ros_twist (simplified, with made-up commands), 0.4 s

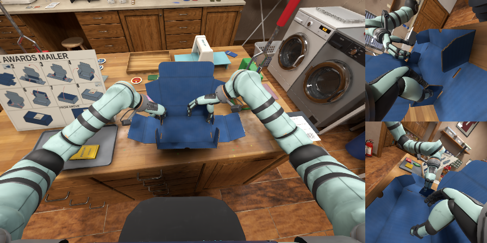R 452 -68 95, -19 20 -96, 34 93 12, 60, tips 12 3 104, 17 76 105, 3 76 105. L 484 93 48, 26 0 -97, -6 100 -2, 0, tips 13 -36 104, 14 -46 105, 6 -38 52. Base. Head -1 49. Camera 110 -1 531, 59 -1 -81, -1 -100 0

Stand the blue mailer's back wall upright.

right_twist: {linear: {x: 0.001, y: -0.044, z: 0.030}, angular: {x: 0.34, y: 0.40, z: -0.47}}
right_gripper: {position: 0.060}
right_thumb: {thumb_x: 0.000, thumb_y: 0.000, thumb_z: 0.000}
right_index: {index_x: 0.000, index_y: 0.000, index_z: 0.000}
right_middle: {middle_x: 0.000, middle_y: 0.000, middle_z: 0.000}
left_twist: {linear: {x: 0.000, y: 0.000, z: 0.000}, angular: {x: 0.00, y: 0.00, z: 0.00}}
left_gripper: {position: 0.000}
left_thumb: {thumb_x: 0.000, thumb_y: 0.000, thumb_z: 0.000}
left_index: {index_x: 0.000, index_y: 0.000, index_z: 0.000}
left_middle: {middle_x: 0.000, middle_y: 0.000, middle_z: 0.000}
cmd_vel: {linear: {x: 0.000, y: 0.000}, angular: {z: 0.000}}
head: {pan: 0.00, tilt: 0.00}
